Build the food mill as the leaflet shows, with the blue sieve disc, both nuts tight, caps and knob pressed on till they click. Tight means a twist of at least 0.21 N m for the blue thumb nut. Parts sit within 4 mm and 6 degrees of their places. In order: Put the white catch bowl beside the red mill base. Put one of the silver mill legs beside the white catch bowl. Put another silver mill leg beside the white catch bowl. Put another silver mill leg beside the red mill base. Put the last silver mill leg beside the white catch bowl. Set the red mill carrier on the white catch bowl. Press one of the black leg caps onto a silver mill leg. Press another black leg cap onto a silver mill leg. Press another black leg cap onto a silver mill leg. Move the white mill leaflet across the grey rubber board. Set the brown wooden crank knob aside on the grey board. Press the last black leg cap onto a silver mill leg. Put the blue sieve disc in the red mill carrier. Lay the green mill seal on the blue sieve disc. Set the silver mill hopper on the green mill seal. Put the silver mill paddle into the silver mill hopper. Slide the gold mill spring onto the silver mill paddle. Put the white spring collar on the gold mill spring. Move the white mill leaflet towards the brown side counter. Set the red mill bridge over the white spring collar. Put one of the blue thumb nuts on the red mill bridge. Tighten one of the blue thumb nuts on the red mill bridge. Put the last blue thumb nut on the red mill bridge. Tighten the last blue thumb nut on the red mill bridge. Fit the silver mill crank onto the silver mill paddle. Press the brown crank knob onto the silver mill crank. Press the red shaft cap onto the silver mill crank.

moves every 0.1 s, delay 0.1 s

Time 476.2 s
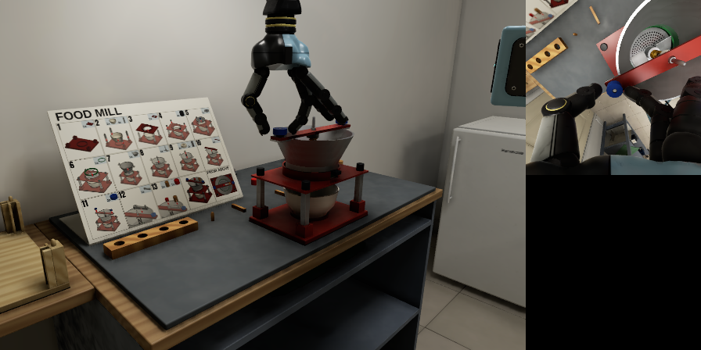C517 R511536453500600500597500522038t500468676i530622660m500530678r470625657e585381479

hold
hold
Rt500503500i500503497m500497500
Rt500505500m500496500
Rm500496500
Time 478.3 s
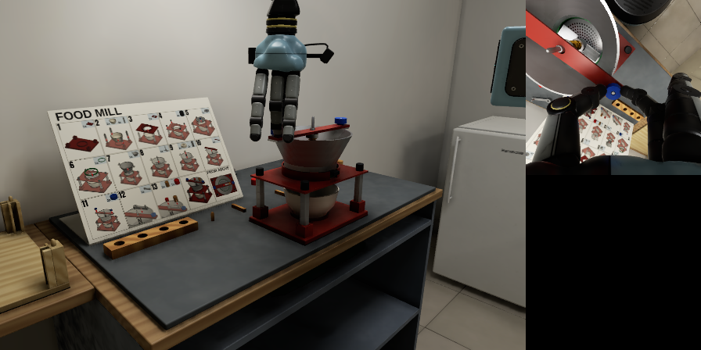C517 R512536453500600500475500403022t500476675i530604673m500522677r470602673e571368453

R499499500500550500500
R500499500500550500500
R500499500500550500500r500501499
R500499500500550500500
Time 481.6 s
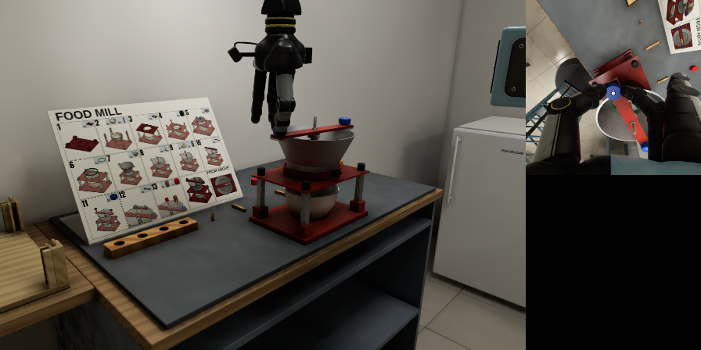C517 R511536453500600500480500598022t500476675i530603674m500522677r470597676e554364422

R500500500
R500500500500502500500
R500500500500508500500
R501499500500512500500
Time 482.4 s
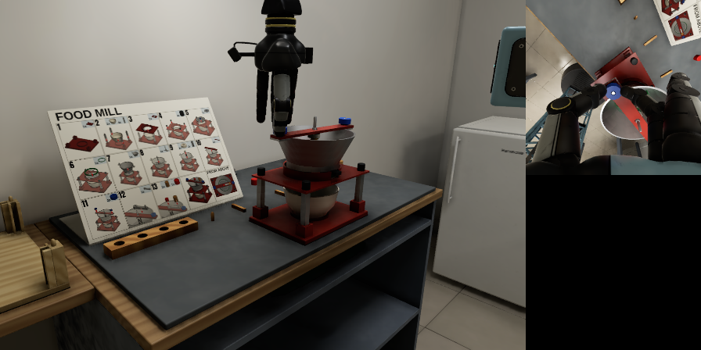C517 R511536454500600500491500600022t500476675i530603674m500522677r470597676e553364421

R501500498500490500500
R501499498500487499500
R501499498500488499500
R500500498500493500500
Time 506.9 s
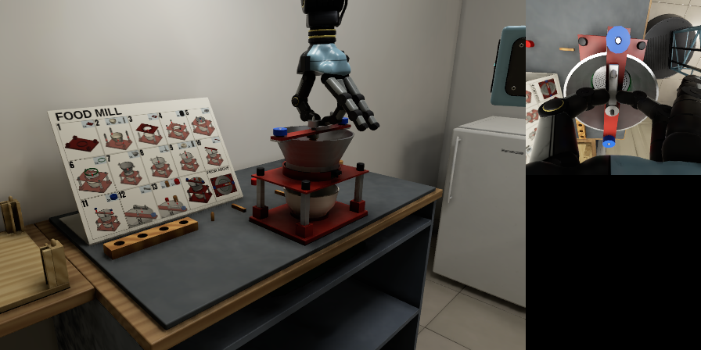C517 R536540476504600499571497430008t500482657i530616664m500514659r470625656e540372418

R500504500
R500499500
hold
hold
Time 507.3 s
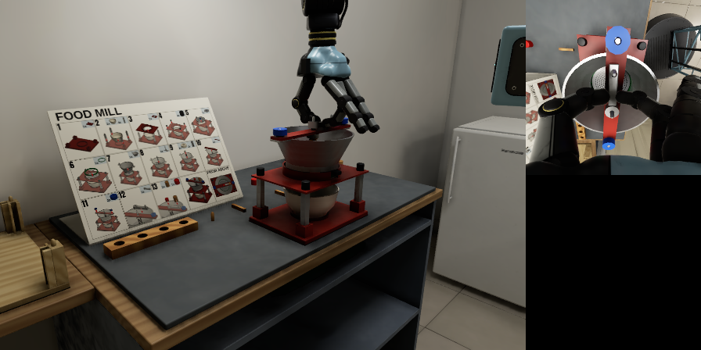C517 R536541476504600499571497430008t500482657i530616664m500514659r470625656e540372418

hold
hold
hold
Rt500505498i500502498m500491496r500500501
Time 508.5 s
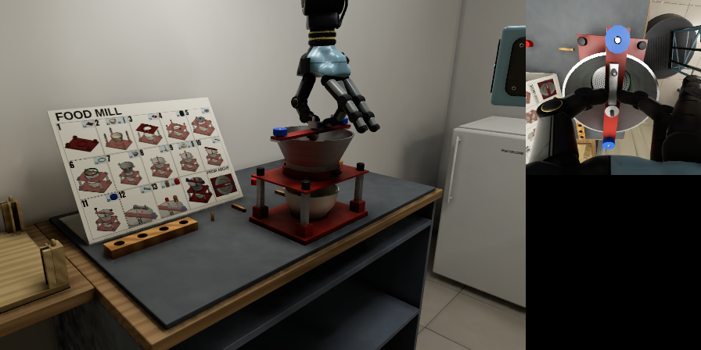C517 R536541476504600499571497430013t500480657i530617664m500516660r470625656e540372418

Rt500496500i500506495m500505500r500500501
Ri500506495
hold
R500498500i500503497
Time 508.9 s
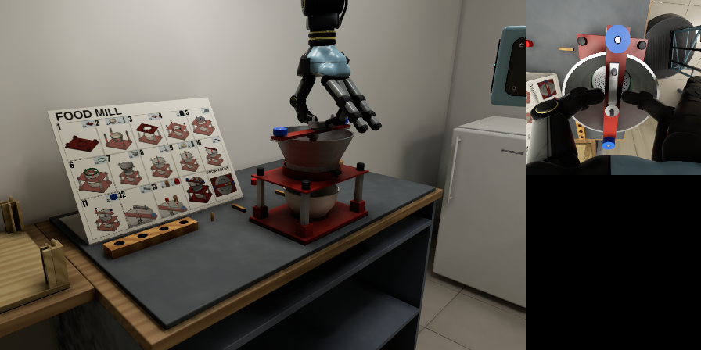C517 R536541476504600499571497430026t500474657i530622660m500523660r470626656e540372418

R500487500t500501501
R500476500i500502498
R501473499i500504497
R500479500
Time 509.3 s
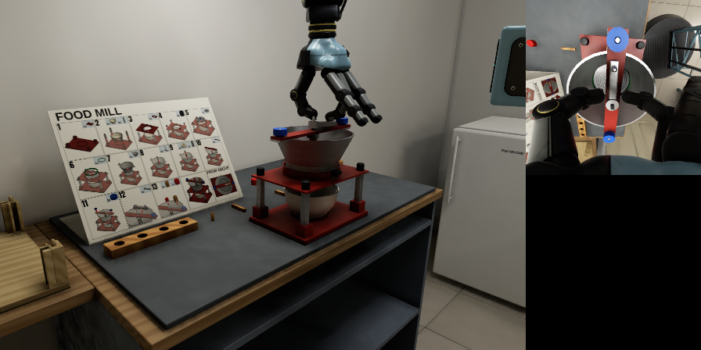C517 R536534476503600499571497430026t500474658i530622660m500523660r470625657e545368412

R500489501i500502498
hold
hold
hold
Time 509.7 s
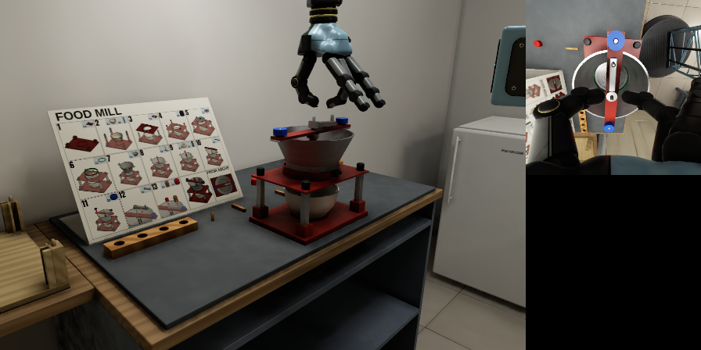C517 R536530476504600499571497430025t500474658i530625657m500523660r470625657e546366411

Rt500497504m500504504
Rt500482514m500519515
Rt500459520m500543520
Rt500444515m500555514
Rt500453506m500547504
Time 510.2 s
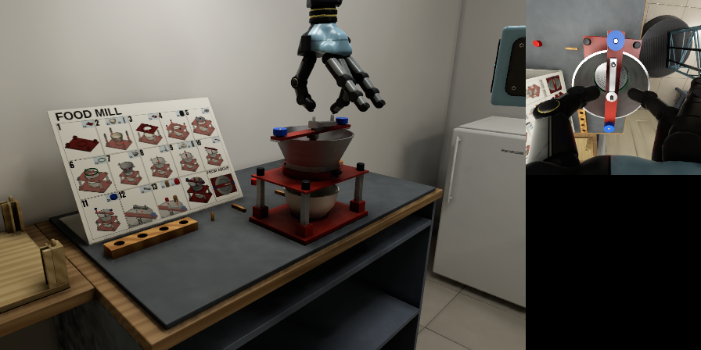C517 R536530476504600499571497430060t500459671i530625657m500542675r470625657e546367411

Rm500528498
Rt500484496
hold
hold
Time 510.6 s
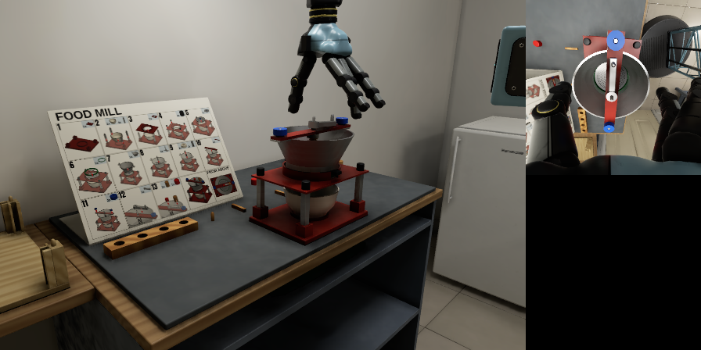C517 R536530476504600499571497430152t500412677i530625657m500590678r470625657e546367411

R501495501t500501499m500496500
R501488504t500506500m500492500
R503485509t500509500m500490500
R505487515t500511500m500490499
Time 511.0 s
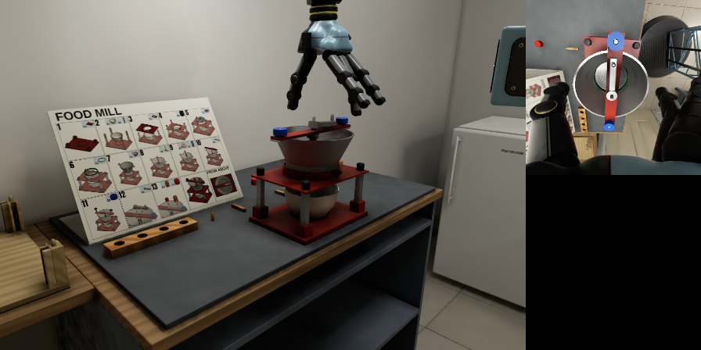C517 R536526477504600499571497430148t500413676i530625657m500584679r470625657e548365409

R507492522t500510499m500490499
R508496529t500508499m500490499
R510502531t500506500m500490500
R510508532t500506500m500490500
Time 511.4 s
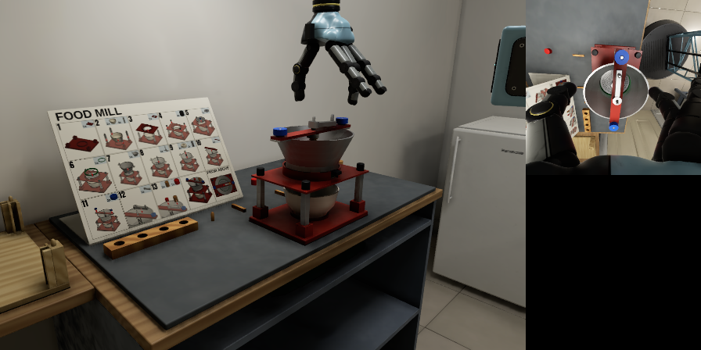C517 R539523487504600499571497430124t500424676i530625657m500571678r470625657e548366416

R510511532t500507500m500489500
R510512532500500500500t500508500m500488500
R510513531t500508500m500488500
R510513531t500508500m500488500
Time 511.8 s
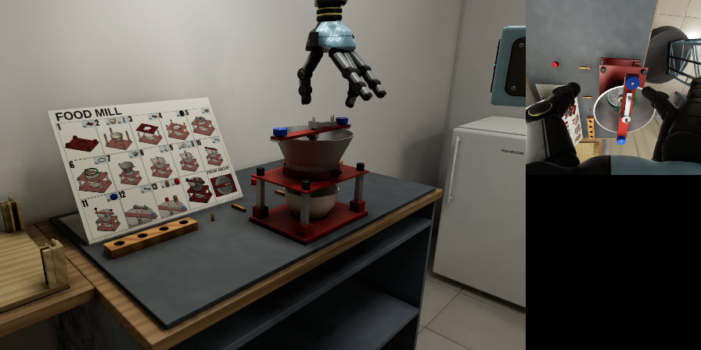C517 R543528501504600498571496430103t500432676i530625657m500558678r470625657e543373428

R510513531t500508500m500488500
R510513531t500509500m500489500
R510514531500500500500t500509500m500489500
R510514531t500510500m500488500
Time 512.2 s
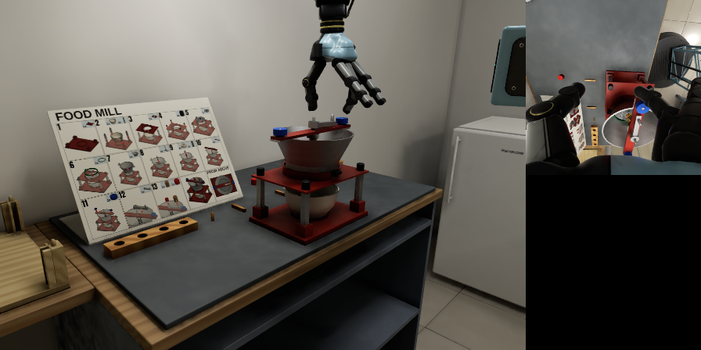C517 R547534515504600498571496430081t500440676i530625657m500544678r470625657e541380441

R510513531t500509500m500489500
R510513531t500509500m500495500
R510513531t500510500m500496500
R510514531t500511500
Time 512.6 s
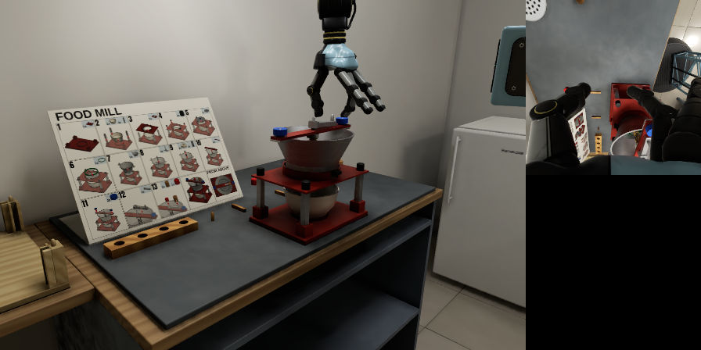C517 R550539527504600498571495430061t500449676i530625657m500534678r470625657e540386450

R510513531t500512500
R510513531t500504500
R510513530500500501500t500505499i500498502m500491498r500498501
R510514530t500502499i500500499m500499500r500499500
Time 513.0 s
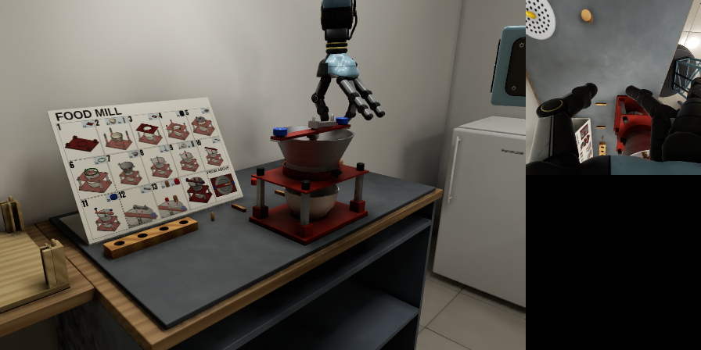C517 R554545541504600498571495430048t500460676i530625657m500532678r470625657e541394461

R510514531500500500500t500505500i500500499r500501499
R509514531t500506499i500499500m500496499r500501500
R509515530t500511497i500496503m500485495r500495504
R510516529t500501500i500501500m500503500r500499500
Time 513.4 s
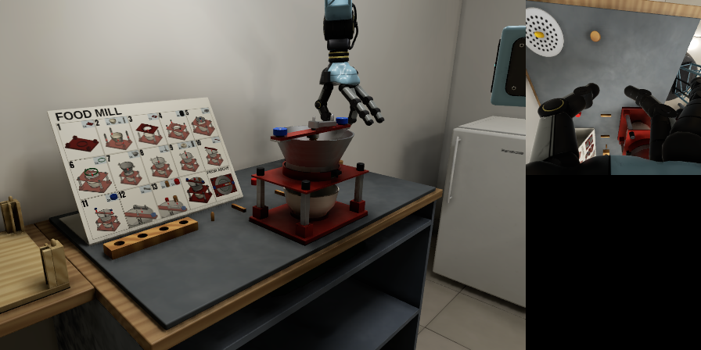C517 R558551554504600497571495430041t500464676i530623657m500529677r470625656e543404473

R509518528t500499501i500501500r500502498
R508521526i500503498m500511503r500508493
R507524523
R507525521r500504496
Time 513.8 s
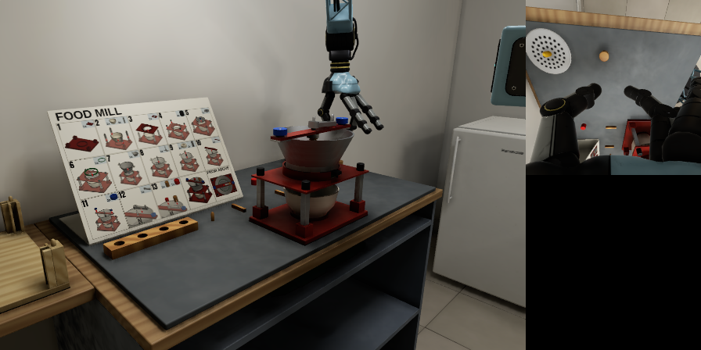C517 R562561568504600496571494430041t500466676i530625657m500531678r470623659e546418485

R506526517r500500499
R503527512
R502525508
R502522505500500500500r500501500
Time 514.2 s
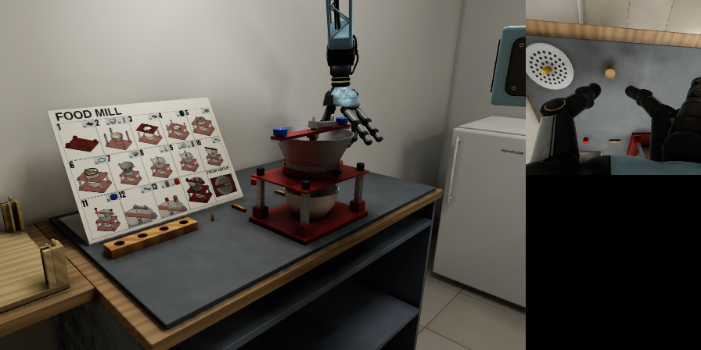C517 R564572575504600496571495430042t500466676i530625657m500531678r470624657e548428492

R501518503
R501516501
R500510500
R500505500
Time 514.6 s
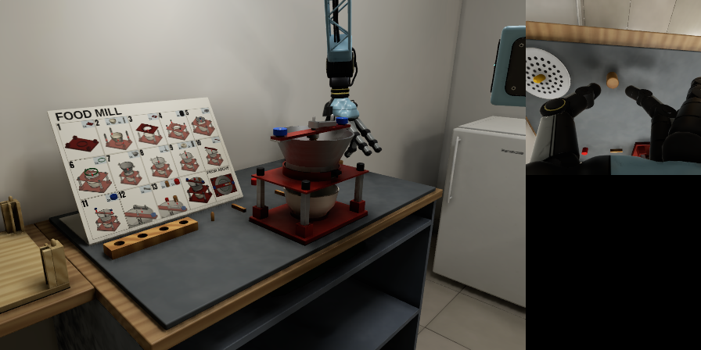C517 R564579576504600496571494430042t500466676i530625657m500531678r470625656e548433494

hold
hold
hold
R501509500t500502500m500499500
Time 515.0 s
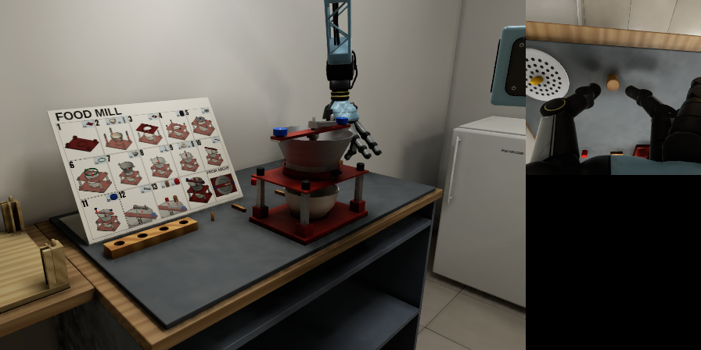C517 R564581576504600496571495430042t500466676i530625657m500531678r470625657e548434494

R501518501m500498500
R500520501t500508498i500496503m500489497r500498502
R499516500t500502500i500499500m500498500r500500499
R500509499t500505499i500499501m500494499r500499500
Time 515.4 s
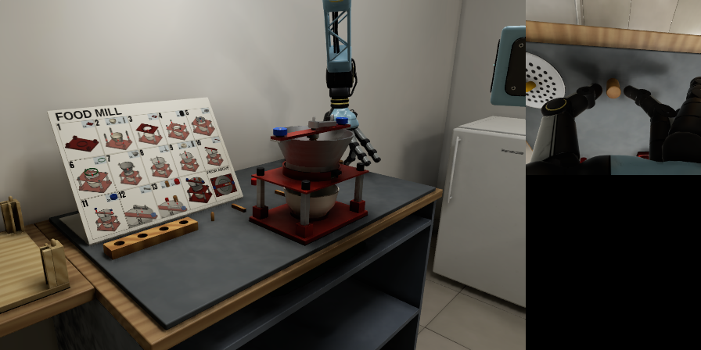C517 R564588576504600496571494430031t500471675i530622659m500525676r470623658e548440496

Rt500510498i500495504m500487497r500497503
Rt500499501i500502499m500502501r500503497
Rt500497501
Rt500495501m500509502
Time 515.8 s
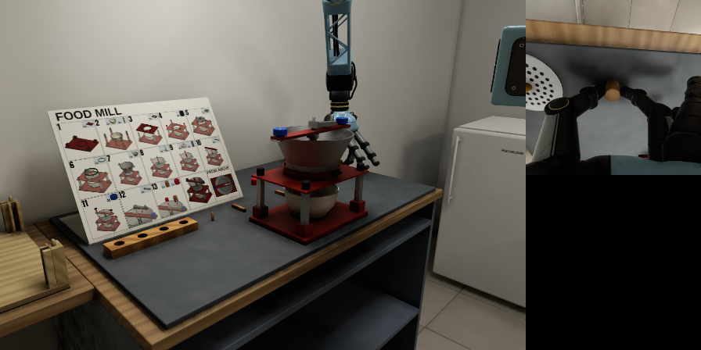C517 R565589576504600496571495430029t500472675i530624658m500524677r470622659e549440496

Rm500504501
Rt500501500m500499500
Rt500504500m500495500
hold
Rt500504500m500496500
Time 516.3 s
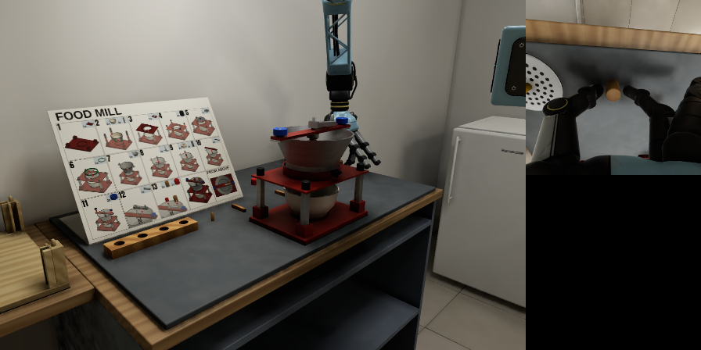C517 R565589576504600496571495430032t500471676i530625657m500526678r470624657e549440496

Rt500504500m500495500
Rt500504500
Rt500504500m500495500
Rt500503499i500499500m500494498r500499501
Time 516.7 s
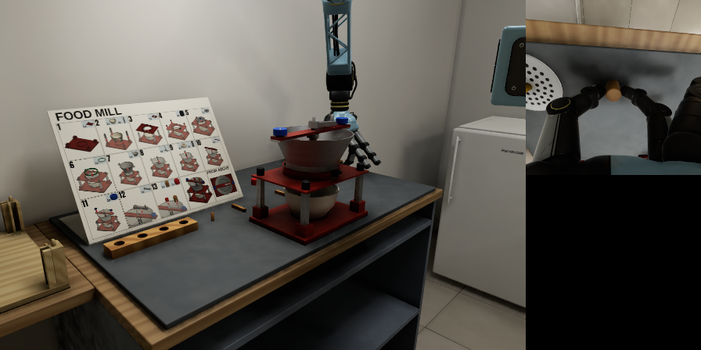C517 R565589576504600496571495430023t500476676i530625657m500522678r470624657e549440496

Rt500511496i500496503m500482493r500495505
R500500500t500518492i500493506m500472486r500493506
Rt500520492i500493506m500470486r500493506
Rt500520492i500494504m500470486r500492506
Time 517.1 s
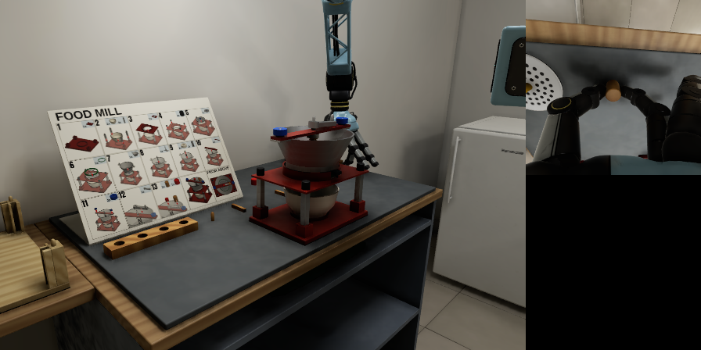C517 R565589576504600496571495430019t500477675i530616664m500520677r470619662e549440496

Ri500495504r500492506
Ri500496502r500492506
Ri500499500r500492505
Ri500499500r500492505
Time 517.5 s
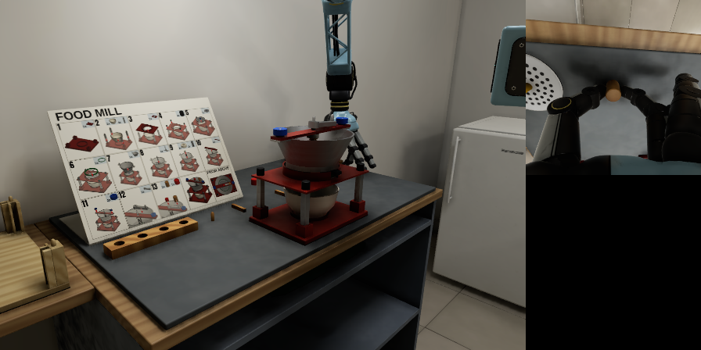C517 R565589576504600496571495430019t500477675i530608670m500520677r470609669e549440496

Ri500494504
Ri500492504r500494503
hold
Ri500497501r500496502
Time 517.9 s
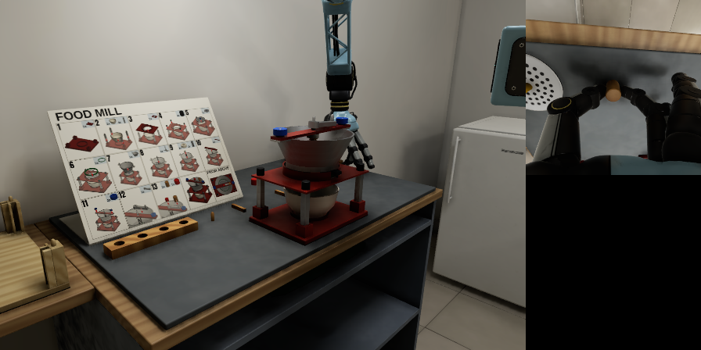C517 R565589576504600496571495430019t500477675i530602673m500520677r470602673e549440496

Ri500496502r500495502
R500498500i500495502
R500487499
R499474495r500497501
R495464484500499500500
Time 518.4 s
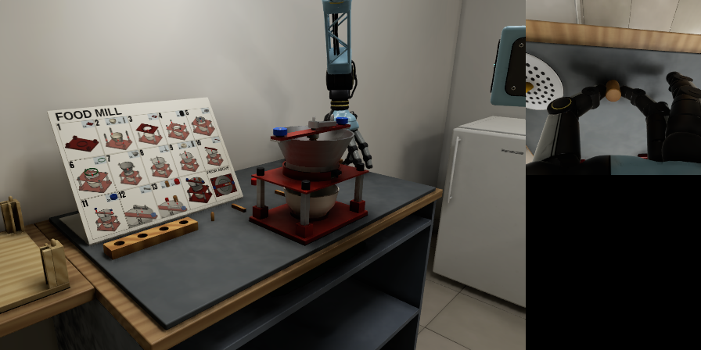C517 R565586576504600497571495430019t500477675i530595676m500520677r470596676e548435495

R492461472500498500500
R490463463500497500500
R489466458499497500500
R488469456499497500500
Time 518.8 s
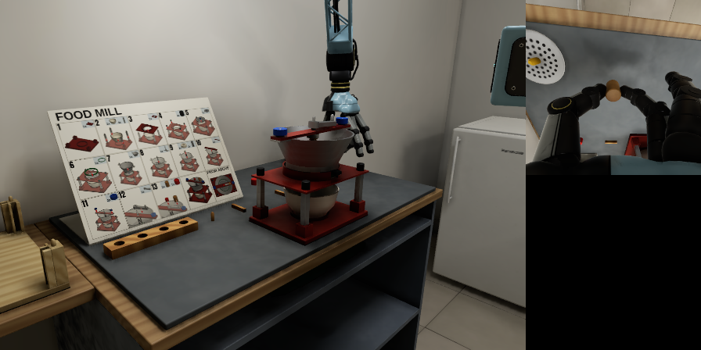C517 R561570563504600498574496433019t500477675i530595676m500520677r470594676e545416483

R488470455499496499500
R488471455499496499500
R488471455499497500500
R489471455499497500500
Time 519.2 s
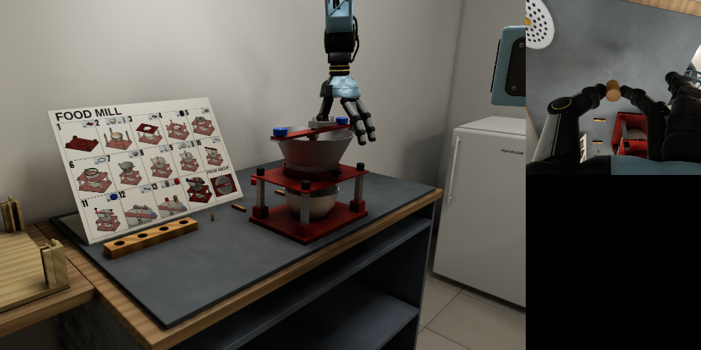C517 R557557544504600498577496437019t500477675i530595676m500520677r470594676e543399468

R488471455499496499500
R487471455499496499500
R487471455499497499500
R489471455499497500500
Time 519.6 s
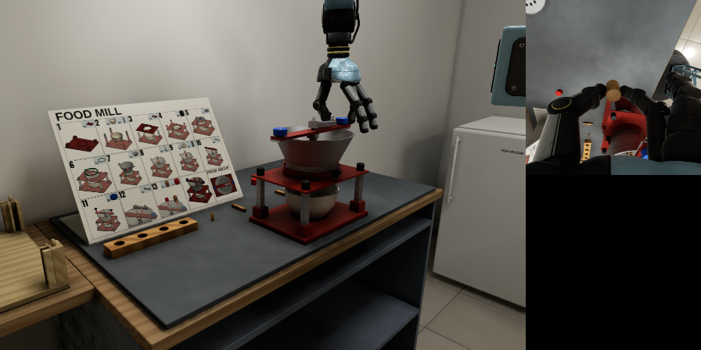C517 R552544524504600498580496441019t500477675i530595676m500520677r470594676e543384450

R488471455499496500500
R488471455499496499500
R488471455499497499500
R488471454499497499500
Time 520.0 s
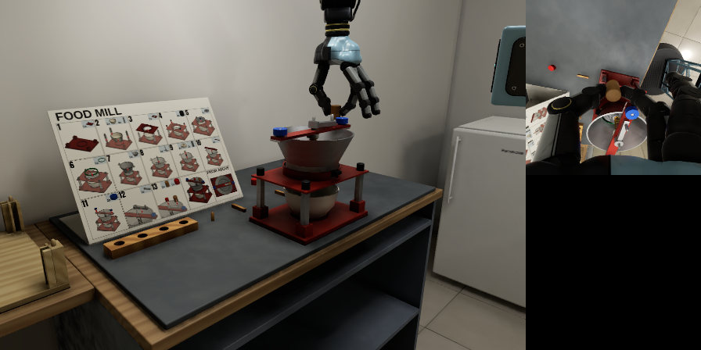C517 R548531504504600498584496445019t500477675i530595676m500520677r470594676e548371431

R488473455499497500500
R488480457499497500500
R489488461499497499500
R492501474499497499500
